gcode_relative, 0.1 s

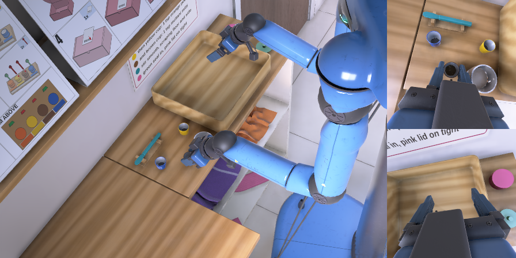R 495 -366 116, 60 -22 -77, -34 -94 0, 94. L 517 49 38, 60 -22 -76, -34 -94 0, 36. Base. Camera 139 1037 1554, 20 -57 -79, -97 -21 -10

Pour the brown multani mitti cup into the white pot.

T2 G91 G1 X-1.6 Y-4.7 Z15.6 A-0.6 B1.9 C3.3 S31.9
